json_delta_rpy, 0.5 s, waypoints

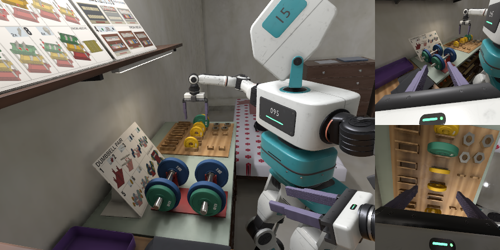R 259 -649 165, 2 -1 -100, -86 51 -2, 128. L 325 285 285, 36 -88 -30, -93 -38 0, 64. Base. Camera 638 640 695, -22 -89 -40, -96 28 -10

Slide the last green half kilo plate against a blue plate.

{"right": {"position": {"x": -72.9, "y": -124.3, "z": -14.5}, "rotation": {"roll": 0.4, "pitch": 1.4, "yaw": -0.8}}, "left": {"position": {"x": 0.0, "y": -0.1, "z": 0.0}}, "base": {"forward": 0.0, "left": -0.1, "turn_left": 0.0}}
